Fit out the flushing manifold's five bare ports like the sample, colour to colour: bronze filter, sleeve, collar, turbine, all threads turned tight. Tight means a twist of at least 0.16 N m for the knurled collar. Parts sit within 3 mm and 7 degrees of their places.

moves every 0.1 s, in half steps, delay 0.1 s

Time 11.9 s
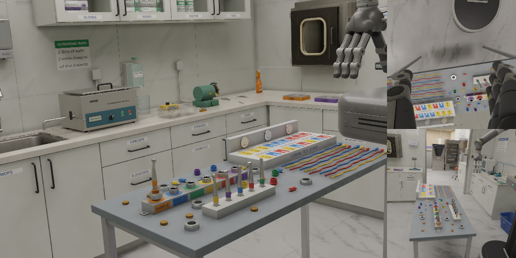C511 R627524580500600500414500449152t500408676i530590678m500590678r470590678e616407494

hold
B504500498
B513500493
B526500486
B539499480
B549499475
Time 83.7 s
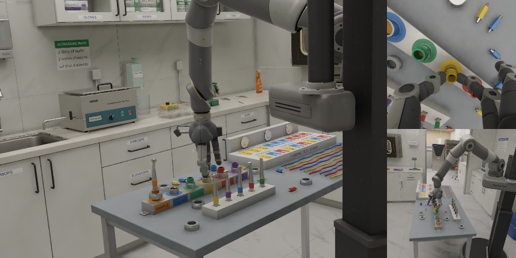C511 R504607622501600503520497598017t500479675i530595677m500519677r470602674e515459561

hold
hold
hold
Rt500513495m500478491r500505497
R500498500t500505499m500492498r500502499
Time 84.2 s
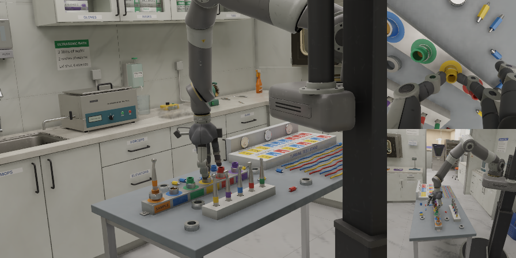C511 R504608622501600503520497598017t500479675i530595677m500519677r470602674e515460561

Rt500499500m500501500r500501500
R500494500t500498500m500502500
R500484500t500497499m500503499
R501474503500498500500t500496500m500503500r500498501
R503468514500490500500t500486500i500515492m500513500r500511493
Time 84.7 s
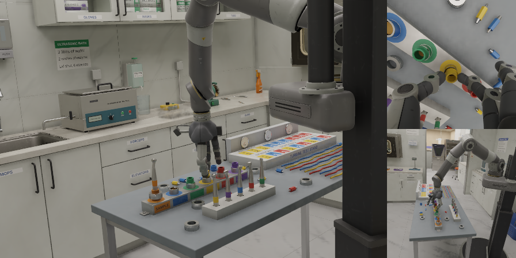C511 R504604622501600503519496598024t500475675i530595677m500522677r470602674e515457560

R505470534497478501500t500482501i500517491m500518501r500513491
R509484563496460501500i500517490
R512500590496442499500i500514490r500509493
R514510601498434499500i500512491m500504500r500511491
R514514603497430501500i500511491e538544578
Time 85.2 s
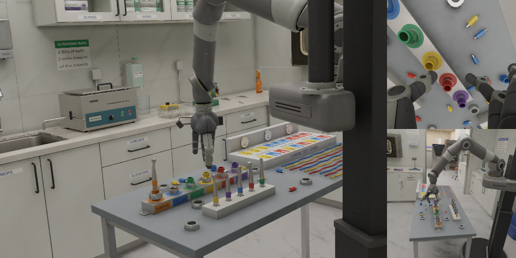C511 R507601641501600501476499597058t500458676i530618663m500540678r470618663e524460574

R514518601497428501500e542552577
R513522600499430502500t500499500r500503497e546558574
R514522601499430502500i500503497
R513522598502430501500i500504496
R513524594502430501500
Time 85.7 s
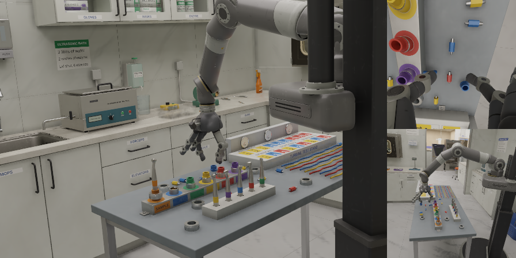C511 R511607668501600499420501560060t500457676i530622660m500541678r470624657e536478594

R511526583501434503500
R506524560501452503500i500504496
R503518533502470501500i500503497
R500508513502484501500
R499502504
